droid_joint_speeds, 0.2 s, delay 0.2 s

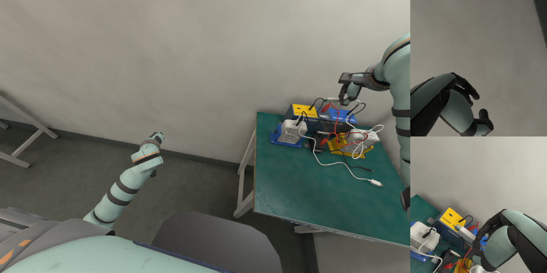R joints 52 43 -10 105 85 -139 88, 553 -292 1068, -1 -7 -100, 98 -19 0, 0, tips 14 32 91, 16 44 92, 5 38 53. L joints -3 24 -15 131 1 -91 2, 403 341 878, 27 82 -51, -91 38 14, 12, tips 14 -22 90, 14 -57 92, 5 -36 62. Torso joints 264. Base. Head 14 49. Camera 122 20 1380, 56 16 -81, 24 -97 -2

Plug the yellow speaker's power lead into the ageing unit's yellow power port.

[-0.02, 0.02, 0.02, 0.03, 0.02, 0.00, 0.01, 1.00, 0.000, 0.000, 0.000, 0.000, 0.000, 0.000, 0.000, 0.000, 0.000, -0.01, -0.01, -0.01, 0.02, -0.02, -0.02, 0.00, 0.85, 0.000, 0.000, 0.000, 0.000, 0.000, 0.000, 0.000, 0.000, 0.000, 0.000, 0.102, 0.185, -0.03, 0.00, 0.00]
